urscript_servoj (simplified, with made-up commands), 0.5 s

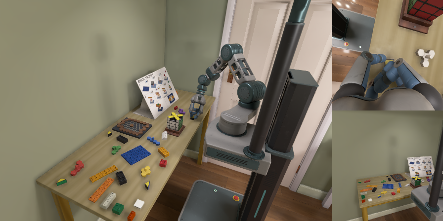R joints 109 -71 42 109 -31 40 11, 332 -236 25, 6 45 -89, 85 -48 -19, 15, tips 0 -18 157, -23 0 97, 0 16 158, 14 0 131. Torso joints 577. Base. Camera 29 944 701, 35 -81 -47, -91 -42 4
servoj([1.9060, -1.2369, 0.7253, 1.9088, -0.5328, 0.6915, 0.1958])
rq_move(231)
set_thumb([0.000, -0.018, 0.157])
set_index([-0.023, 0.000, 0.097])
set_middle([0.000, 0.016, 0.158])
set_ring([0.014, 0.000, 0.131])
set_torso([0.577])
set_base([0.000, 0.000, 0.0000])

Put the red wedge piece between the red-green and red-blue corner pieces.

servoj([1.9037, -1.2522, 0.5596, 1.9955, -0.5766, 0.7030, 0.3623])
rq_move(254)
set_thumb([0.000, -0.012, 0.154])
set_index([-0.023, 0.000, 0.098])
set_middle([0.000, 0.008, 0.154])
set_ring([0.017, 0.000, 0.129])
set_base([0.000, 0.000, -0.0001])
